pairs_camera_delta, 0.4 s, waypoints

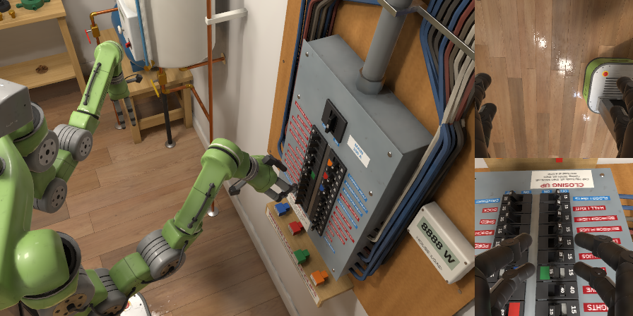R 121 62 1175, 62 23 75, -40 -73 56, 43, tips 18 -30 147, 18 30 146, -18 30 146, -18 -30 146. L -414 -173 1603, -4 62 79, 42 72 -55, 126, tips 18 74 147, 18 -74 147, -18 -74 147, -18 74 147. Base. Camera 2154, 3 -62 -79

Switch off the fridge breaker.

R: position x=+40 y=-19 z=+23 rotation rx=+0.4 ry=+0.4 rz=-0.4 grip=+1 thumb thumb_x=+0 thumb_y=+0 thumb_z=+0 index index_x=+0 index_y=+0 index_z=-1 middle middle_x=+0 middle_y=+0 middle_z=-1 ring ring_x=+0 ring_y=+0 ring_z=-1 | L: position x=+0 y=+0 z=-1 rotation rx=+0.0 ry=+0.0 rz=+0.0 | base forward=+0 left=+0 turn_left=+0.0
